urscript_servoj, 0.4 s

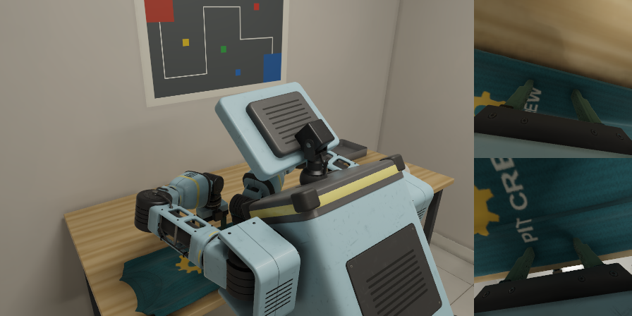R joints 132 0 -106 109 -85 71 107, 346 65 27, 0 -1 -100, 0 -100 1, 77. L joints 125 19 -103 87 95 -79 -113, 544 65 27, 0 0 -100, 0 -100 0, 75. Torso joints 346. Base. Camera -395 596 779, 76 -52 -39, -57 -82 -2
servoj([2.3100, -0.0080, -1.8584, 1.9056, -1.4761, 1.2431, 1.8690]) # right
rq_move(77) # right
servoj([2.1845, 0.3302, -1.7945, 1.5138, 1.6499, -1.3705, -1.9714]) # left
rq_move(81) # left
set_torso([0.346])
set_base([0.000, 0.000, 0.0000])

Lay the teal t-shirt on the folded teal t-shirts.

servoj([2.2991, -0.0112, -1.8701, 1.9027, -1.4895, 1.2348, 1.8721]) # right
servoj([2.1718, 0.3287, -1.7987, 1.5119, 1.6386, -1.3615, -1.9698]) # left
